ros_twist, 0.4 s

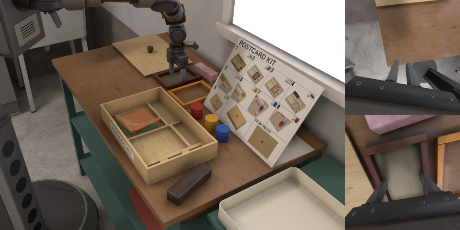R 505 -546 19, 0 0 -100, -68 -74 0, 84. L 498 15 206, 11 -24 -97, -90 -43 0, 20. Base. Camera -880 -931 842, 78 23 -59, 28 -96 0

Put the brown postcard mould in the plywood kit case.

right_twist: {linear: {x: -0.057, y: -0.005, z: 0.178}, angular: {x: 0.00, y: 0.00, z: 0.00}}
right_gripper: {position: 0.094}
left_twist: {linear: {x: 0.000, y: 0.000, z: 0.000}, angular: {x: 0.00, y: 0.00, z: 0.00}}
left_gripper: {position: 0.020}
cmd_vel: {linear: {x: 0.000, y: 0.000}, angular: {z: 0.000}}
